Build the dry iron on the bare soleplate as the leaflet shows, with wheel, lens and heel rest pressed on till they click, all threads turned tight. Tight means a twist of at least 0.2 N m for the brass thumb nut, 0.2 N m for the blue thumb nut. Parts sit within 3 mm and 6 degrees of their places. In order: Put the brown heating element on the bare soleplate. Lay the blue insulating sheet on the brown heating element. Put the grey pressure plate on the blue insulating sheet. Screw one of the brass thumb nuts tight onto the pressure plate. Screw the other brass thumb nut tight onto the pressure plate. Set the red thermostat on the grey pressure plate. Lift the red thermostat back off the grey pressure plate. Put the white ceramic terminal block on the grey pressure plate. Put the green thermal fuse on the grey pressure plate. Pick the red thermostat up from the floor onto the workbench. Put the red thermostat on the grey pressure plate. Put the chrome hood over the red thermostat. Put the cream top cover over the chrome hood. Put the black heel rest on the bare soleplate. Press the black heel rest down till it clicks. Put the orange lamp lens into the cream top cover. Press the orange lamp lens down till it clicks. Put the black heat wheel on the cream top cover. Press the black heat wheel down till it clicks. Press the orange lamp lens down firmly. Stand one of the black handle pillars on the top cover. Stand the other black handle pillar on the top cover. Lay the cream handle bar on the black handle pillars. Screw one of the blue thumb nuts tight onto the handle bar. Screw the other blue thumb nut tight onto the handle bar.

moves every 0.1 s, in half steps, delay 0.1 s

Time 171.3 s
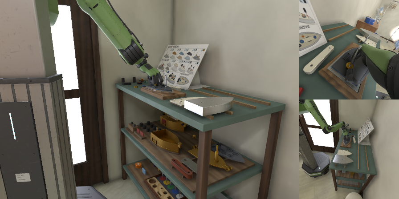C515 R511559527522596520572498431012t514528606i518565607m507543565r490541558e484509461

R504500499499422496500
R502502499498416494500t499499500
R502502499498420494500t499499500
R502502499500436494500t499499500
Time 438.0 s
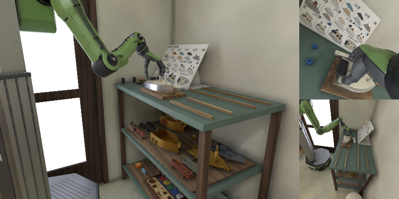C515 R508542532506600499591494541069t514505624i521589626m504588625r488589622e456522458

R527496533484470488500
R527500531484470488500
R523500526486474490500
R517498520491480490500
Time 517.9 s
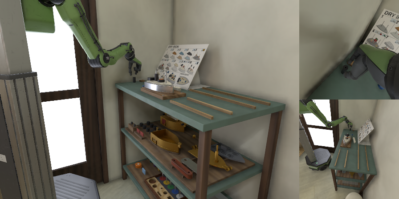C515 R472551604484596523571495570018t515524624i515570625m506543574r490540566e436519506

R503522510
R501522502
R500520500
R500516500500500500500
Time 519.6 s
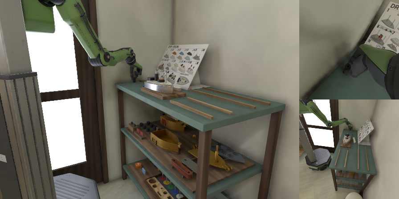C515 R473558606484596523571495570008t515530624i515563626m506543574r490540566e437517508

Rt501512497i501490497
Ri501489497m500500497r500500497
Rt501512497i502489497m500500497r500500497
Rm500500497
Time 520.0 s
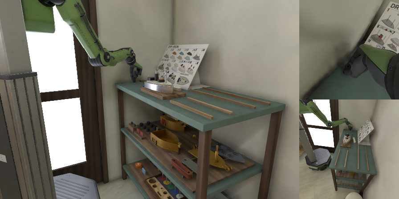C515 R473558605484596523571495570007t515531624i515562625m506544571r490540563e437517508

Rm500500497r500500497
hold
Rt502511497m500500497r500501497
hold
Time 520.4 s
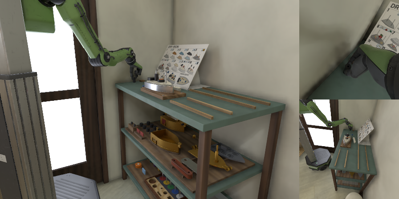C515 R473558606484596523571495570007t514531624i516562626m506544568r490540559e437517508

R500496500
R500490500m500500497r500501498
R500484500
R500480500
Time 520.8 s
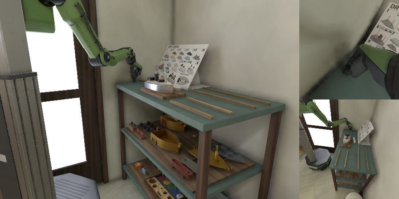C515 R473557606484596523571495570007t515531624i516562626m507544564r490542557e437517508

R500476500m500501499r500501499
R500470500
R506466498501500497500
R537472478507504489500
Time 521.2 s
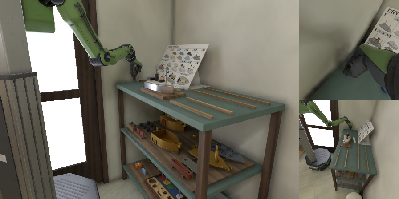C515 R473551606484596523571495570007t515531624i516562626m507545563r490543555e437517508

R572482456515508481500
R589486443520510477500
R588484439521508474500
R583482436523506474500
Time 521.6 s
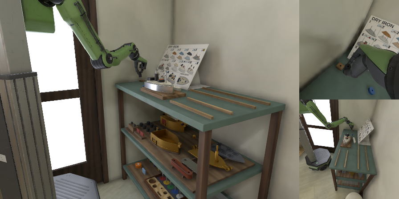C515 R489547597499594535573477564007t515531624i516562626m507545563r490543555e445521494

R579480431523504474500
R575476424521502474500
R571474419519498475500
R563472415519494475500
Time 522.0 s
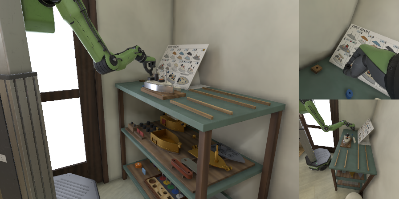C515 R506542582518585549568453557007t515531624i516562626m507545563r490543555e455522473

R558470410518488478500
R553470408515484481500
R550470405509476482500
R543472403504468486500
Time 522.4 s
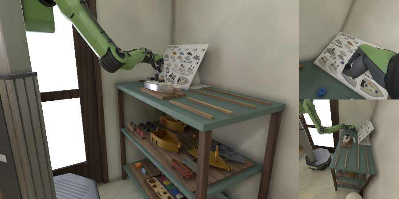C515 R518535563525575561553437556007t515531624i516562626m507545563r490543555e469510448

R539474404497460490500
R532476408488456495500
R525478414483454499500
R518478423478456503500
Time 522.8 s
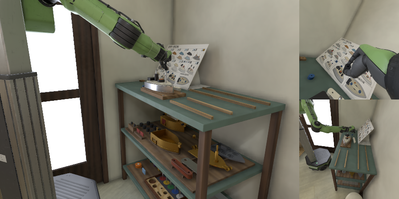C515 R525530543510577563530437572007t515531624i516562626m507545563r490543555e485482432

R514478431474458504500
R509478434471458503500
R504480440470460503500
R501480443470460503500
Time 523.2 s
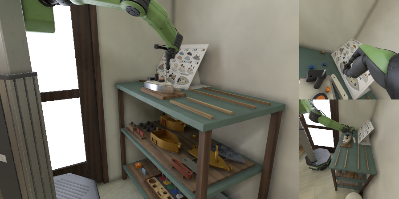C515 R527526527491588547506453588007t515531624i516562626m507545563r490543555e494458436

R498480448468460504500
R495482451466462505500
R494486454468462504500
R491492457470464503500t503511497
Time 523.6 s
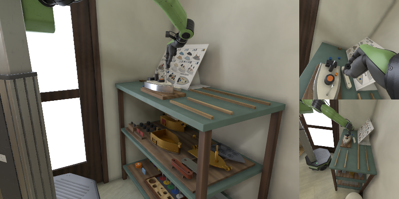C515 R526523515478595520481475595007t515531624i516562626m507545563r490543555e497443447

R490494463470466503500
R491496471476472503500
R493498479482480504500
R496498487490490503500
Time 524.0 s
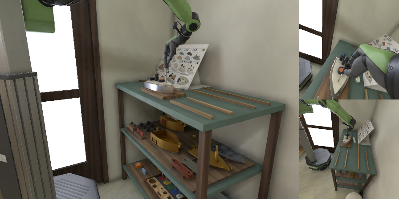C515 R524522507473596496460493591007t516531624i516562626m507545563r490543555e499438459

R498498494496496501500
hold
hold
R500506500501512502500
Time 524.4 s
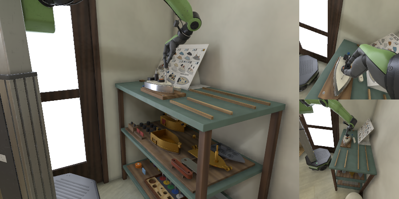C515 R523521505473596492457495590007t516531624i516562626m507545563r490543555e499438460

R502514499499522504500
R501514497501518502500
R502510499500510500500
R501508502500506500500
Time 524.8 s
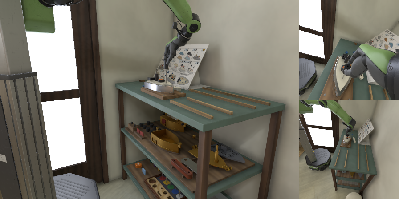C515 R524524505470595495467494594007t516531624i516562626m507545563r490543555e498439456

R499508503500506500500
R500508500500506500500
R499508498500506500500
R499514498500510500500
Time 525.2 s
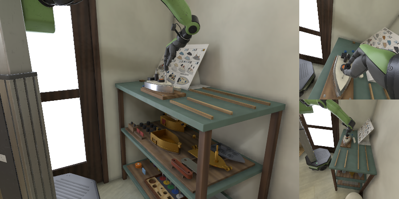C515 R524526505470595496472495596007t516531624i516562626m507545563r490543555e498440455

R500522500500516500500
R501542497500530500500t500511497
R499558496500542500500
R499554496502540499500
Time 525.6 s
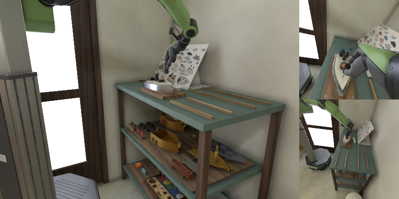C515 R524533505470595501489495599007t515531624i516562626m507545563r490543555e498444449

R499540498502532499500
R500526500499522498500
R500518500499514498500
R500512500500510500500
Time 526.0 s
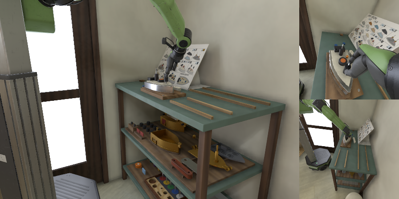C515 R524540505471595508509494599007t515531624i516562626m507545563r490543555e497448444

R500508500500508500500
R500504500
hold
hold
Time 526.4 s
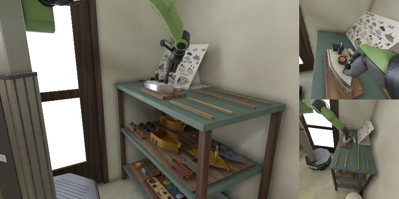C515 R524542505471595509514495599007t515531624i516562626m507545563r490543555e497449443

Rt501505499i500494499
Rt501500500i500499500
Rt500498500i500501500
Rt500497500i500503500
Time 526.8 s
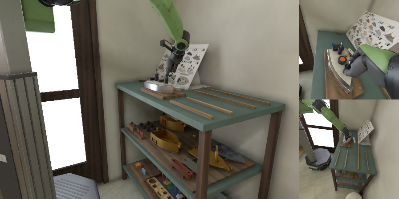C515 R524542505471595509514494599009t515529624i516563626m507545563r490543555e497449443

Rt500497500i500504500
Rt500496500i500505500m500500502r500499503
Rt500498500m500497504r500498506
Rm500498508r500497507
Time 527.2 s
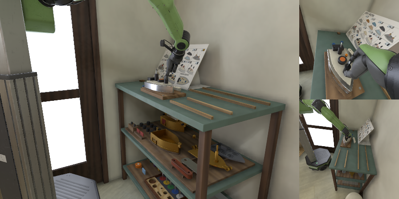C515 R524542505471595509514494599015t515526624i516568626m507544565r490542558e497449443

Rm500499507r500498506
Rm500501506r500500505
Rm500500502
Rm500500502
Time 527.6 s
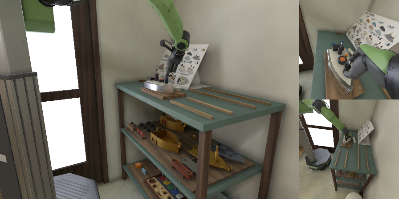C515 R524542505471595509514495599015t515526624i516569626m507543572r490540565e497449443

Rm500501502r500500501
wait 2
R500496500
R500494500501498502500
R500488500501498504500
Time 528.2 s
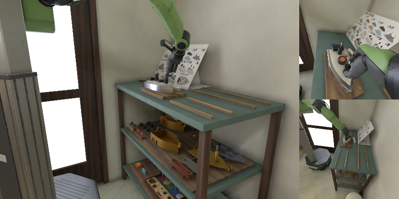C515 R524542505471595509514494599015t515526624i516569626m507544574r490540566e497449443

R500482500500496506500
R503476501501494508500
R501472502501494510500
R503468501503494510500
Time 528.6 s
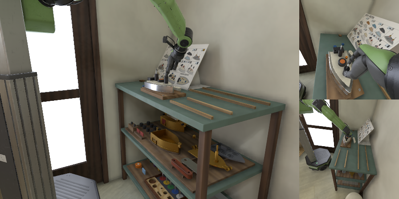C515 R524537505465593509510495599015t515526624i516569626m507544574r490540566e497447445

R502464499503494510500
R502460499502492512500
R500460500502492512500
R500474500
